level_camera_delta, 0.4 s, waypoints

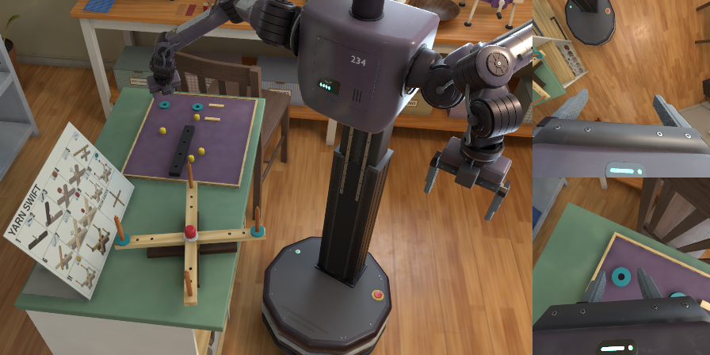R -368 1200 1574, -18 89 42, 92 0 40, 52. L 380 755 670, 0 100 0, 83 0 -56, 110. Base. Camera 2084, 1 72 69, 100 -1 0

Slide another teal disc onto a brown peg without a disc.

R499539500 L500500500 B500500500
